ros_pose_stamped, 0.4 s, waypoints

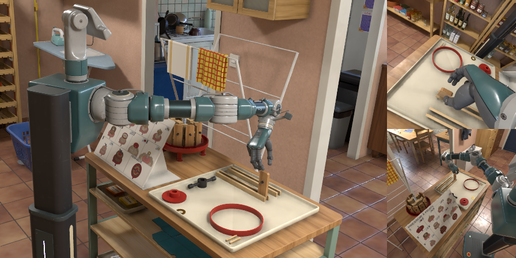R 433 -587 154, 0 -30 -95, -90 42 -13, 36, tips 14 21 125, 23 72 125, 6 72 126, -10 40 66, -22 40 59. Base. Camera -1237 -945 903, 87 35 -35, 39 -92 5
pose: {position: {x: 0.4329, y: -0.5865, z: 0.1537}, orientation: {x: 0.522, y: -0.839, z: 0.130, w: 0.082}}
gripper: {position: 0.0356}
thumb: {thumb_x: 0.0145, thumb_y: 0.0212, thumb_z: 0.1246}
index: {index_x: 0.0233, index_y: 0.0718, index_z: 0.1251}
middle: {middle_x: 0.0059, middle_y: 0.0719, middle_z: 0.1255}
ring: {ring_x: -0.0097, ring_y: 0.0401, ring_z: 0.0659}
little: {little_x: -0.0218, little_y: 0.0396, little_z: 0.0595}
base: {forward: 0.0000, left: 0.0000, turn_left: 0.000}

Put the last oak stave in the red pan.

pose: {position: {x: 0.4339, y: -0.5862, z: 0.1499}, orientation: {x: 0.523, y: -0.839, z: 0.129, w: 0.082}}
gripper: {position: 0.0265}
thumb: {thumb_x: 0.0155, thumb_y: 0.0272, thumb_z: 0.1246}
index: {index_x: 0.0233, index_y: 0.0678, index_z: 0.1251}
middle: {middle_x: 0.0059, middle_y: 0.0669, middle_z: 0.1255}
ring: {ring_x: -0.0098, ring_y: 0.0400, ring_z: 0.0658}
little: {little_x: -0.0216, little_y: 0.0396, little_z: 0.0596}
